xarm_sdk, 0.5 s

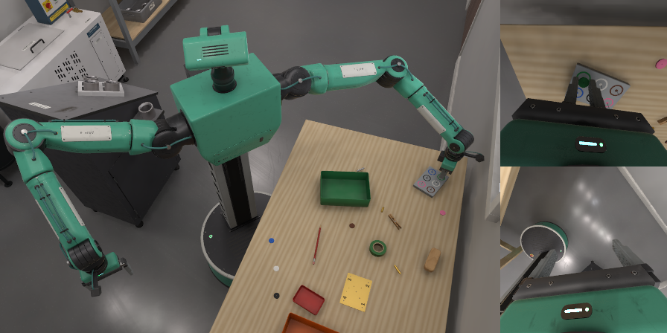R 338 -590 249, 0 0 -100, 0 -100 0, 110. L 467 744 45, 0 0 -100, 51 -86 0, 21. Base. Camera 995 -298 1433, -56 21 -80, 45 89 -9
right.set_servo_cartesian([338.2, -590.2, 248.8, -180.0, 0.1, 0.0])
right.set_gripper_position(850)
left.set_servo_cartesian([466.7, 743.9, 45.0, -179.8, 0.1, 30.4])
left.set_gripper_position(163)
base.move(0.0, 0.0, 0.0)

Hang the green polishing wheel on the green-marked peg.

right.set_servo_cartesian([338.2, -589.7, 249.1, -179.9, 0.1, 0.0])
left.set_servo_cartesian([466.3, 743.9, 41.9, -179.7, 0.2, 30.3])
left.set_gripper_position(134)
base.move(-0.1, 0.0, 0.0)
